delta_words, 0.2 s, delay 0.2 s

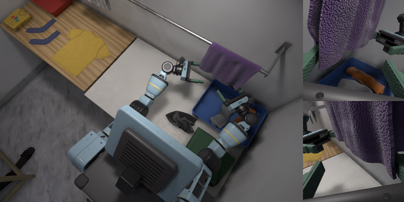R 388 917 411, -45 0 89, 89 1 45, 100. L 259 913 509, 98 1 -19, -19 -1 -98, 101. Base. Camera 1267, -4 94 35, 100 5 0

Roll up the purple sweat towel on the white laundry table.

R left 2 near 5 ccw 1 close 5 L right 6 up 1 near 7 tipaway 0 close 5
